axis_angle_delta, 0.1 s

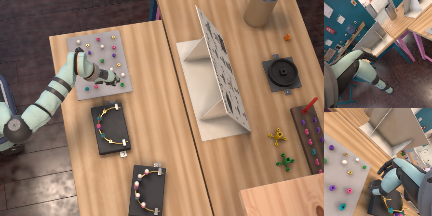R 594 -364 81, 0 0 -100, 94 -35 0, 13, tips 14 21 90, 15 56 92, 5 37 62. L 513 225 314, 0 0 -100, -100 0 0, 81, tips 13 10 103, 18 -89 104, 3 -90 105. Base. Camera 340 -1145 1874, 21 32 -92, 93 -34 9

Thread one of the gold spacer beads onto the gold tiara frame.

right position: 1.2 2.8 -1.8; rotation: 0.00 0.02 -1.00 4.2; thumb: 0.0 0.0 0.0; index: 0.0 -0.1 0.0; middle: 0.0 0.0 0.0
left position: 0.0 0.0 0.0; rotation: -0.98 0.14 -0.13 0.1
